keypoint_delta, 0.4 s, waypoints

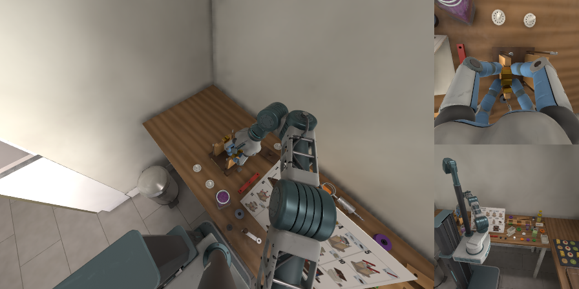R 81 605 302, -32 95 0, 6 2 100, 28, tips 0 -24 156, 23 0 156, 0 23 156, -23 0 156. Base. Head 141 60. Camera 759, 0 87 50, 100 0 0

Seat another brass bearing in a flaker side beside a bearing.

R498503503504500511502501481t499517492i471502483m496470482r531502482 B500500500 E500500
